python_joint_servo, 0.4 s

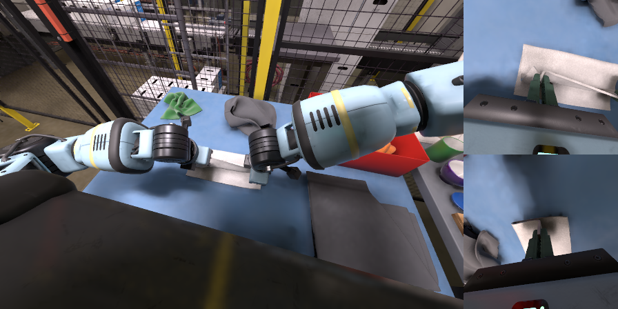R joints 136 4 -126 109 -102 56 16, 454 -2 45, 30 0 -95, -95 -4 -30, 3. L joints 81 49 -70 133 42 -93 77, 446 193 59, 44 0 -90, 3 -100 2, 6. Torso joints 405. Base. Head 14 54. Camera 184 18 500, 56 14 -81, 25 -97 0
right.servo_j([2.365, 0.069, -2.196, 1.900, -1.779, 0.975, 0.279])
right.gripper.move(0.003)
left.servo_j([1.415, 0.862, -1.218, 2.326, 0.739, -1.621, 1.352])
left.gripper.move(0.006)
torso.move(0.405)
base.move(0.000, 0.000, 0.000)
head.move(0.251, 0.951)

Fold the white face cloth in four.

right.servo_j([2.412, 0.116, -2.129, 1.802, -1.619, 1.014, 0.080])
right.gripper.move(0.004)
left.servo_j([1.526, 0.818, -1.131, 2.219, 0.908, -1.671, 1.253])
left.gripper.move(0.007)
